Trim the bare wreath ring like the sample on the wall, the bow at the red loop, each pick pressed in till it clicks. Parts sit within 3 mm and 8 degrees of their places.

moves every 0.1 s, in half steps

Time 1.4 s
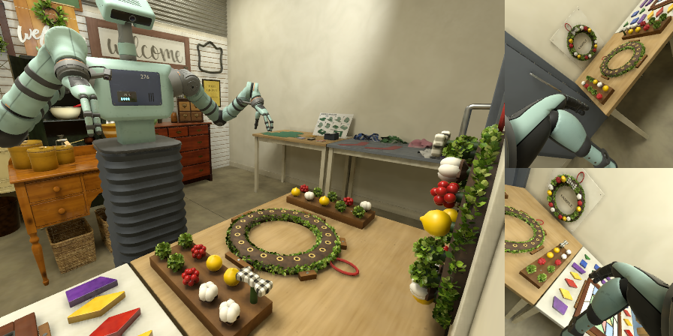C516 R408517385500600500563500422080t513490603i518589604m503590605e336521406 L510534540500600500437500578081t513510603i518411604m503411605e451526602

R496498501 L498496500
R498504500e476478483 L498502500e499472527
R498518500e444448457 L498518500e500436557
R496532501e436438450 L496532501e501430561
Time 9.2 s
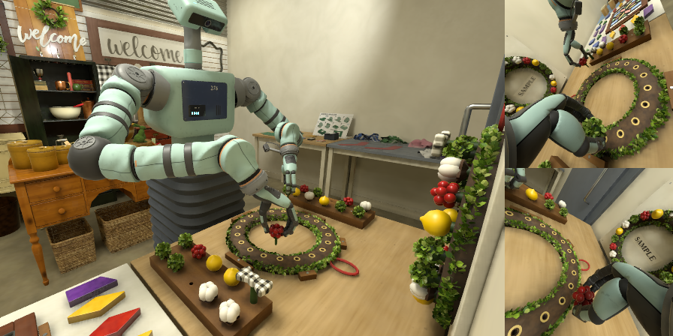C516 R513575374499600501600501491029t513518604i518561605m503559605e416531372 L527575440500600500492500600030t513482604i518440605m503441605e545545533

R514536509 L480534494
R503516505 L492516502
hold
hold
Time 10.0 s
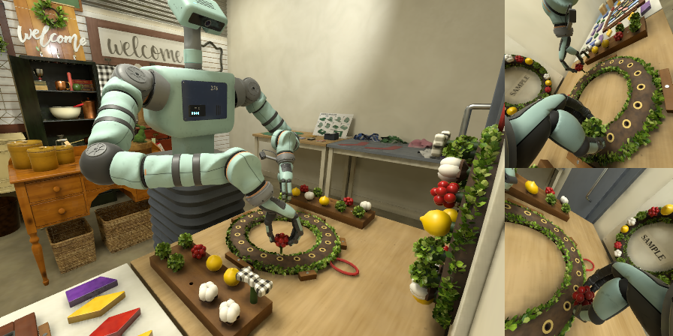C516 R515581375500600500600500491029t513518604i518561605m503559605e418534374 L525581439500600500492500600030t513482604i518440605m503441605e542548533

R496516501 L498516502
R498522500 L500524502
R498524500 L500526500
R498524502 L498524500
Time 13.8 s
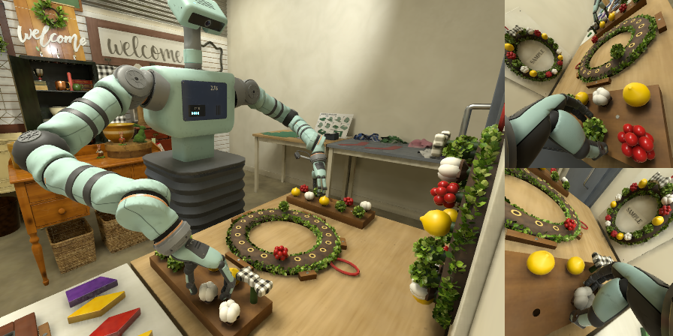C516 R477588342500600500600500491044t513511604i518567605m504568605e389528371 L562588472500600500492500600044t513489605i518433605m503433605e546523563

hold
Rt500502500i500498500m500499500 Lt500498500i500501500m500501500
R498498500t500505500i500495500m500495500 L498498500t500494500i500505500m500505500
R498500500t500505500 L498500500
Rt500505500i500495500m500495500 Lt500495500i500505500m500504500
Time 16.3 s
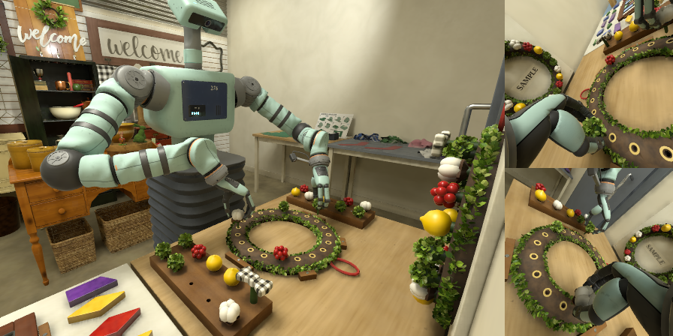C516 R488579402500600500600500491029t512518604i518560605m503559605e395539377 L549580422500600500492499600030t513482604i518439605m503440605e553536518

R497514507 L496512501
R498502502 L498502502
hold
hold
hold
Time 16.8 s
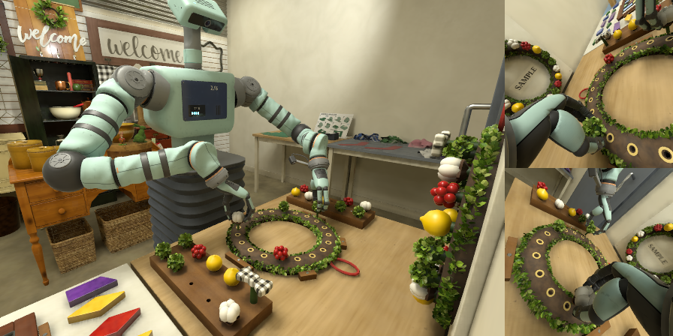C516 R488581402500600500600500491029t512518604i518560605m503559605e395540378 L549581422500600500492500600030t513482604i518439605m503440605e552538518

R498508500 L500508502
R498518500 L500518502
R498524500 L498522502
R498524502 L498524500
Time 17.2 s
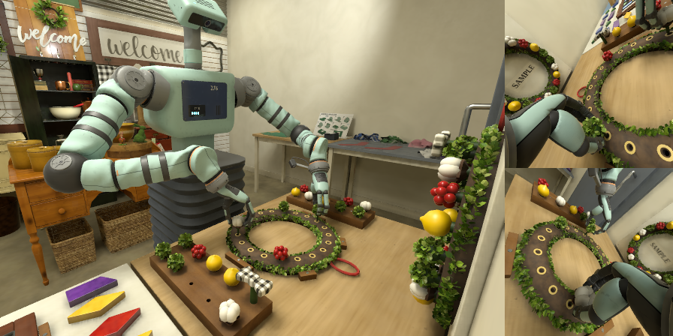C516 R488584402500600500600500491029t512518604i518560605m503559605e395541379 L549584422500600500492500600030t513482604i518439605m503440605e551539518

R498524502 L498524500
R500522502 L498522502
R500518500 L498518502
R500514500 L498512500
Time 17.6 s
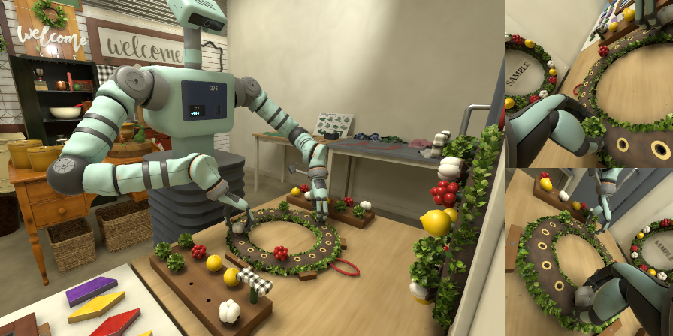C516 R488589402500600500600500491029t512517604i518559605m503559604e394543381 L549589422500600500492500600030t512482604i518439605m503440605e550541518

L500510500
hold
hold
Rt502516497i500490498m500496500 Lt502485496i500509498m500504499
R500504500t501506499i500497499m500499500 L498504500t501495499i500503500m500501500
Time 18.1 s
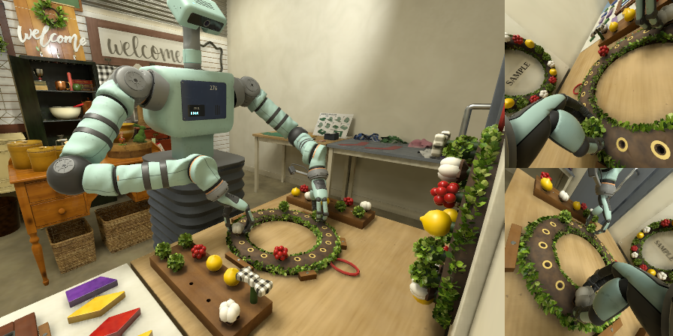C516 R488590402500600500600500491029t512517604i518559605m503559604e394543381 L549589422500600500492501600030t512482604i518440605m503440604e549541518

R500502500t500499500i500501500m500501500 L498502500t500501500i500499500m500499500
R500500500t500499500i500501500m500501500 L500500500t500501500i500498500m500499500
R500492500t500499500i500502500m500502500 L500492500t500501500i500498500m500498500
R498470502t500499500i500503500m500503500 L498468500t500501500i500498500m500497500
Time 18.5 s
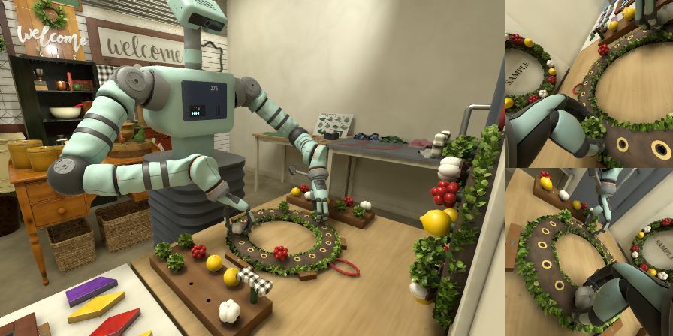C516 R488589402500600500600500491034t512514604i518560605m503560605e394543381 L549589421500600500492500600034t512485604i518438605m503439604e550541518

R498448498t500496500i500507500m500506500 L500446502t500505500i500495500m500494500
R492438483t500496500m500506500 L516440507
R486442464t501498500 L533444509
R481460441 L555462511t501501500
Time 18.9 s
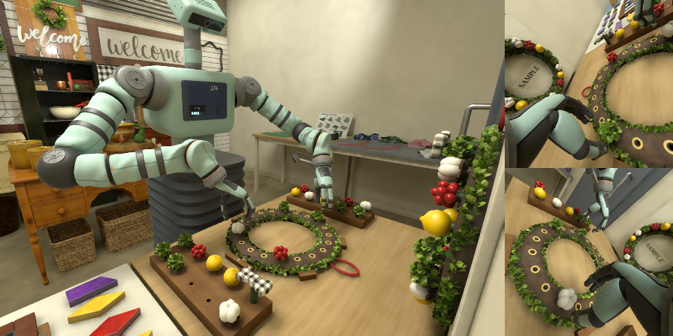C516 R486578398500600500600500491043t512510604i518567605m503566605e393536376 L553578422500600500492500600043t512489604i518433605m503433605e554535519

R476480423m500501501 L574480513m501499501
R472492416 L581490516
R472498414 L581494518
R472502414 L581502518
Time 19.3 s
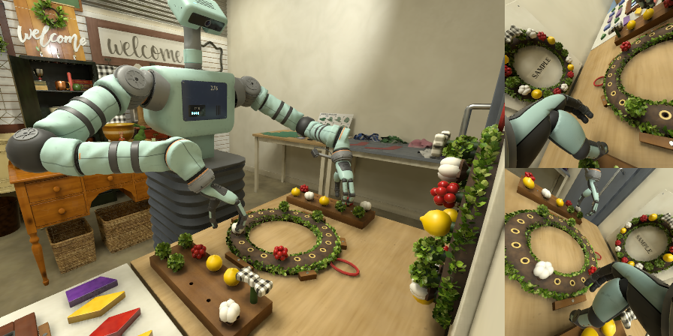C516 R481576379500600500600500492044t513511604i518567605m503567606e385526371 L570576425500600500492500600044t513489604i518433605m504432605e558529521

R475506419 L577508517
R481518437 L560518512
R485532456 L539530508
R492540479 L517538505
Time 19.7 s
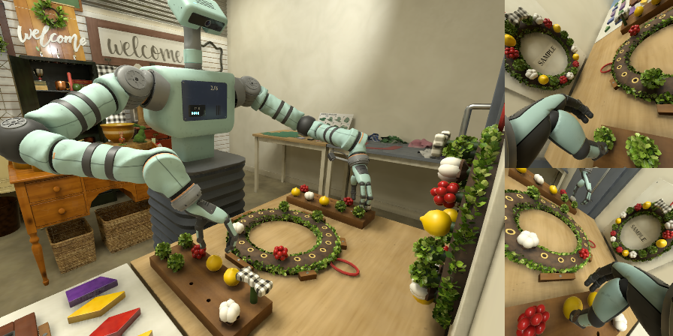C516 R477580365500600500600500492044t513511604i518567605m503567606e382522371 L584580428499600500492500600044t513489604i518433605m504432605e558529519

R497540496 L505540503
R498532502 L498532502
R498520502 L498520502
R498508502 L498510502
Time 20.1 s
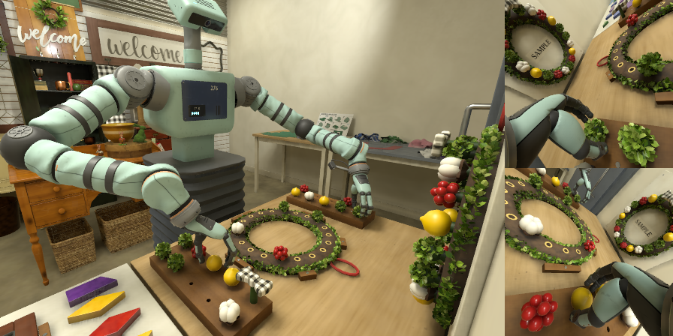C516 R477588364500600500600500491044t513511604i518567605m503567606e383526372 L585588428500600500492500600044t513489604i518433605m504432605e556532517

hold
hold
hold
R498498502t500505500i500495500m500494500 Lt500495500i500505500m500505500
R498500502 L498500502
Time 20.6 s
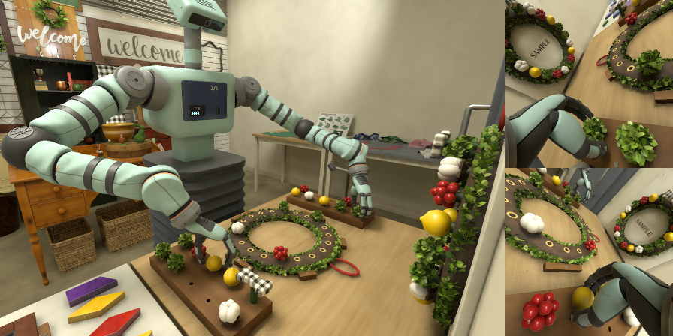C516 R476588364500600500600500491039t513513604i518565605m503564606e383526372 L585588428500600500492500600040t513487604i518435605m504435605e556533517

Rt500505500i500495500m500494500 Lt500495500i500505500m500505500
Rt500504500i500495500m500494500 Lt500496500i500504500m500505500
Rt500504500i500495500m500494500 Lt500496500i500504500m500505500
Rt500499500i500497500m500499500 Lt500501500i500499500m500505500
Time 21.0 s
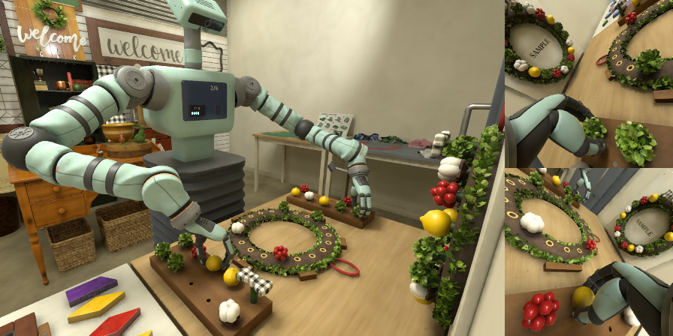C516 R476588364500600500600500491032t513515605i518560606m503559606e383526372 L585589428500600500492500600033t513485605i518439605m504440606e556533517

R500484500t500507499i500496499m501498499 L498484500t500497500i500502500m500501500
R500460500t501515497i499492498m501495498 L498460500t501488498i499507499m500503499
R500438510t502522495i499488497m501493497 L493436495t501481496i499511498m500505498
R503424524 L483422485t501485497i500508498m500505498
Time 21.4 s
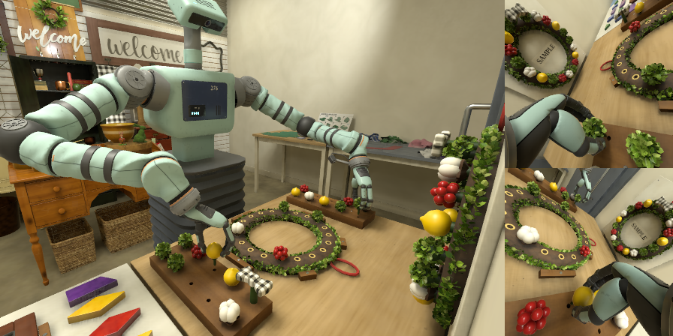C516 R477579365500600500600500491030t513517604i518560605m504559605e382522371 L584579427500600500492500600030t513483604i517440605m504440606e557530519

R510432547t502521494i500487496m500492497 L465430469t501483497i500511498m500507498
R516456574 L446456446t501482496i500512497
R521478592 L433478432t501480495i499513497m500507498
R523490597t501521495i499487497 L428490427
